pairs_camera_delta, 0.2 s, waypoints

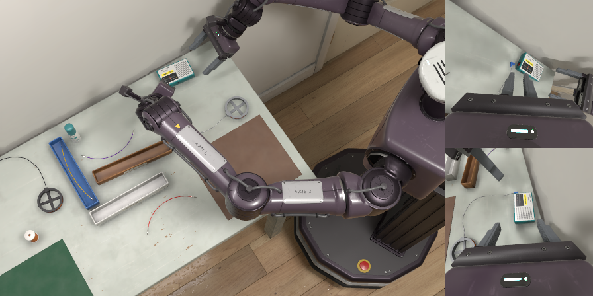R -64 -261 1733, -63 54 56, -45 -84 30, 80. L -176 -159 1691, 0 -35 93, 57 -77 -30, 18. Base. Camera 1611, 0 -34 -94

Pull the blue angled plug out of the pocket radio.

R: position x=+24 y=-4 z=-25 rotation rx=-0.2 ry=+0.2 rz=-0.4 | L: position x=+15 y=-2 z=-29 rotation rx=-0.3 ry=+0.4 rz=-0.1 grip=+34 | base forward=+0 left=+0 turn_left=+0.0
